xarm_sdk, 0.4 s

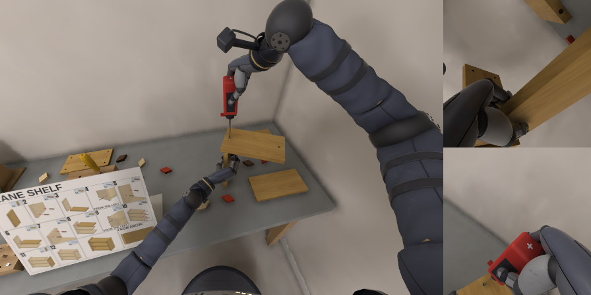R 552 -37 435, 4 12 -99, 93 35 8, 31, tips 32 29 122, 20 77 125, 4 73 124, -12 63 120, -28 71 109. L 548 -30 174, 97 -15 21, 16 99 -5, 11, tips 16 -34 125, 20 -59 126, 4 -60 125, -12 -60 122, -26 -59 109. Base. Head 0 47. Camera 125 -1 674, 68 0 -73, 0 -100 0
right.set_servo_cartesian([552.2, -36.5, 434.7, 175.3, -5.9, 110.9])
right.set_gripper_position(277)
right.move_thumb(31.9, 28.7, 122.1)
right.move_index(20.1, 77.3, 125.3)
right.move_middle(4.1, 72.8, 124.0)
right.move_ring(-12.1, 63.1, 120.1)
right.move_little(-27.9, 70.8, 109.2)
left.set_servo_cartesian([547.8, -29.5, 174.0, -14.0, 77.3, -23.0])
left.set_gripper_position(93)
left.move_thumb(16.4, -33.7, 124.7)
left.move_index(19.6, -58.6, 125.6)
left.move_middle(4.5, -59.8, 125.4)
left.move_ring(-11.6, -60.0, 121.8)
left.move_little(-26.1, -58.9, 108.8)
base.move(0.0, 0.0, 0.0)
head.move(0.0, 47.0)

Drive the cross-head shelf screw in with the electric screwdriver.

right.set_servo_cartesian([553.7, -38.3, 408.3, 177.8, -5.2, 109.8])
right.set_gripper_position(148)
right.move_thumb(31.3, 75.5, 93.8)
right.move_index(20.0, 41.0, 113.5)
right.move_middle(4.4, 62.0, 121.4)
right.move_ring(-11.7, 63.5, 120.4)
right.move_little(-27.9, 70.7, 109.2)
left.set_servo_cartesian([549.2, -28.9, 172.2, -16.4, 77.5, -25.2])
left.set_gripper_position(0)
left.move_thumb(21.6, -68.1, 108.2)
left.move_index(19.6, -39.2, 117.7)
left.move_middle(4.6, -52.3, 122.4)
left.move_ring(-11.0, -55.1, 120.0)
left.move_little(-25.9, -57.7, 108.8)
